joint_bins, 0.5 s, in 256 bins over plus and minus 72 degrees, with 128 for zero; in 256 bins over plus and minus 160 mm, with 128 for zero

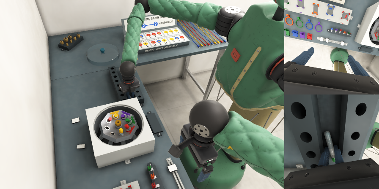R joints 86 55 -107 119 -99 68 -38, 639 -223 17, -3 10 -99, -98 -21 0, 17. L joints 109 71 -94 123 103 -98 52, 609 377 350, 0 0 -100, 0 -100 0, 110. Torso joints 686. Base. Camera 853 607 947, -23 -65 -73, -95 31 2

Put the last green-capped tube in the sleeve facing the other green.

129 128 129 129 129 129 128 30 128 128 128 128 128 128 128 255 128 128 128 128
